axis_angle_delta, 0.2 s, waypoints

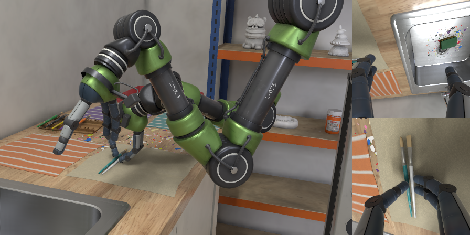R 509 196 934, 30 -7 -95, -96 -2 -29, 8, tips 0 -13 145, 12 12 147, -12 12 146. L 458 460 1064, 25 0 -97, 22 97 6, 126, tips 0 75 145, 12 -74 147, -12 -74 147. Base. Camera 68 1146 1330, 28 -92 -27, -95 -30 5

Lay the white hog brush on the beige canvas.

right position: -0.1 0.0 0.1; rotation: 0.87 0.48 -0.02 0.4; gripper: 1.5; thumb: 0.0 -0.2 0.0; index: 0.0 0.4 0.0; middle: 0.0 0.4 0.0
left position: 0.0 0.0 0.0; rotation: -0.15 -0.23 0.96 0.7
base: 0.0 0.0 0.0
